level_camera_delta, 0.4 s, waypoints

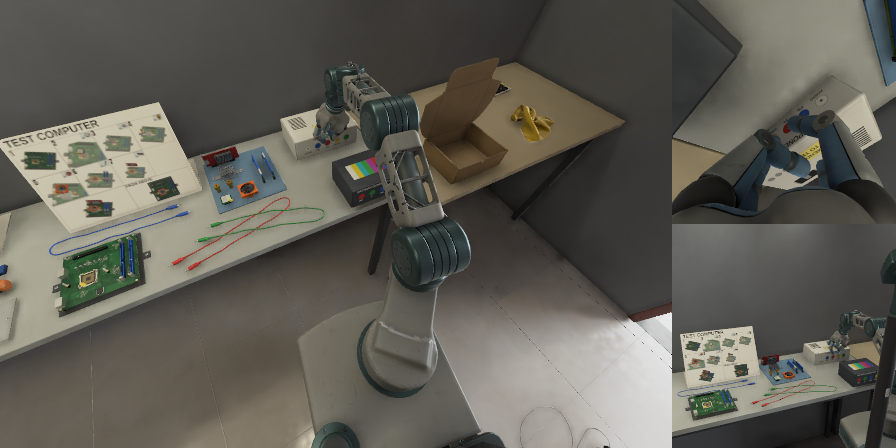R -26 622 810, -14 95 29, -44 -32 84, 39, tips 0 28 121, 20 0 158, 0 86 160, -19 0 158. Base. Camera 731, 0 82 57, 100 0 0

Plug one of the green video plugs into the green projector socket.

R500500500500500500482i499500500m500481503r501500500 B500500500
